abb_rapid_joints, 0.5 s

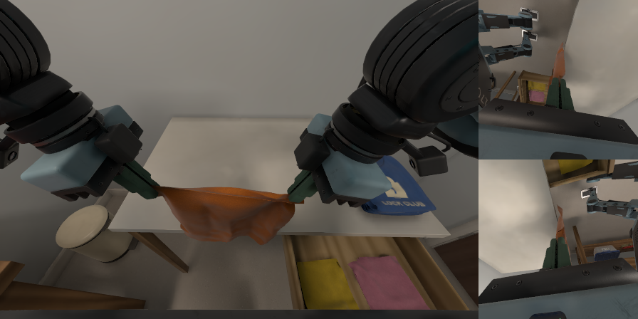R joints 130 41 -73 131 109 -89 4, 351 -98 1055, 6 24 -97, -100 1 -5, 2. L joints 146 53 -89 132 119 -80 -9, 350 148 1067, 3 -26 -96, 100 1 3, 2. Torso joints 386. Base. Head 0 46. Camera 202 0 1290, 70 0 -72, 0 -100 0
T_ROB_R: MoveAbsJ [129.8,40.7,-72.8,130.8,108.8,-88.5,4.0], vmax, fine, tool0;
T_ROB_R: g_MoveTo 2.2;
T_ROB_L: MoveAbsJ [146.5,52.6,-89.1,131.7,118.7,-80.3,-9.1], vmax, fine, tool0;
T_ROB_L: g_MoveTo 1.8;
Set_torso [386.2];
Set_base [0.0,0.0,0.0];
Set_head [0.0,45.9];

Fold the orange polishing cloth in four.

T_ROB_R: MoveAbsJ [122.6,40.9,-77.3,126.8,102.1,-86.5,-2.3], vmax, fine, tool0;
T_ROB_R: g_MoveTo 5.2;
T_ROB_L: MoveAbsJ [139.5,51.4,-94.5,127.9,112.3,-76.9,-14.1], vmax, fine, tool0;
T_ROB_L: g_MoveTo 0.0;
Set_torso [387.4];
Set_head [-0.1,45.9];
